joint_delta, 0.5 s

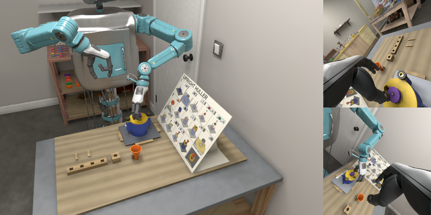R joints 101 27 -77 68 118 -82 -46, 520 -96 451, 0 0 -100, 0 100 0, 25, tips 15 19 124, 15 75 125, 6 43 74. L joints 87 33 -111 111 37 -50 72, 456 64 180, 1 -2 -100, -87 49 -2, 70, tips 15 -4 124, 24 -90 126, 7 -90 125. Torso joints 414. Base. Camera 1429 -210 881, -77 32 -55, 38 93 1

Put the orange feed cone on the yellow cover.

R501500500500500499501500t500500500i500500500m500500500 L451287507092638595393502t500500500i500499500m500499500 T499 B500500500
